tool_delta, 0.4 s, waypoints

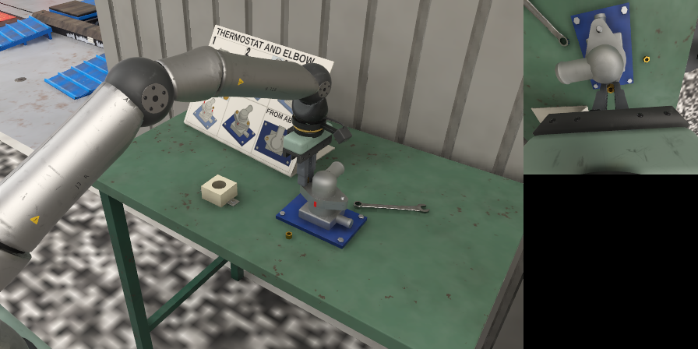R 96 609 865, 0 100 0, -66 0 -75, 12. Base. Camera 704, 0 57 82, 100 0 0

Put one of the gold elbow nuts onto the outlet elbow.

R501500500500500510515 B500500500
